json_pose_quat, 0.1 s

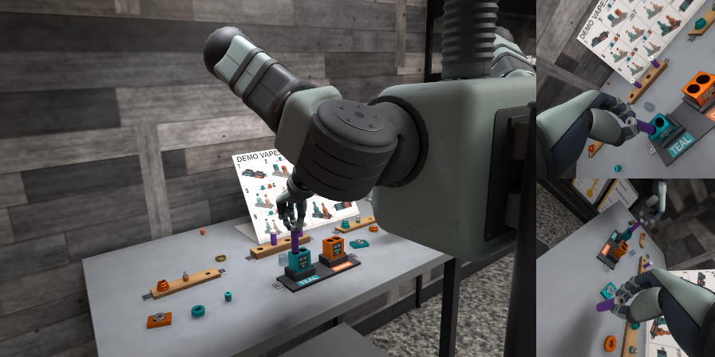R 415 -249 113, 0 0 -100, 26 97 0, 12, tips 13 27 105, 20 51 105, 5 51 105, -8 36 47. L 401 72 139, 2 -1 -100, -100 -1 -2, 10, tips 13 -28 104, 20 -50 105, 6 -52 104, -8 -36 47. Base. Camera -240 497 451, 85 -48 -24, -50 -86 -7
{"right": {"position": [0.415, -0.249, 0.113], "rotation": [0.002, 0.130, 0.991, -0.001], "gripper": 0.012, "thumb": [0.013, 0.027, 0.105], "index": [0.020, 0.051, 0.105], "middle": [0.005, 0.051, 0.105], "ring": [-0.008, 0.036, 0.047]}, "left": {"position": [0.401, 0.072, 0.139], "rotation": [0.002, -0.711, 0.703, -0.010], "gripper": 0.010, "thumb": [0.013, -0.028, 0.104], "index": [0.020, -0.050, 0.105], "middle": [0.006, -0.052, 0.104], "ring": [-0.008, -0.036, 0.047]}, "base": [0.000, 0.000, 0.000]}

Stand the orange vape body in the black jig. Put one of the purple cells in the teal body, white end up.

{"right": {"gripper": 0.000, "thumb": [0.014, 0.035, 0.102], "index": [0.019, 0.047, 0.104], "middle": [0.005, 0.047, 0.104], "ring": [-0.008, 0.037, 0.047]}, "left": {"position": [0.401, 0.072, 0.136], "gripper": 0.000, "thumb": [0.015, -0.045, 0.097], "index": [0.018, -0.040, 0.101], "middle": [0.005, -0.043, 0.100]}}
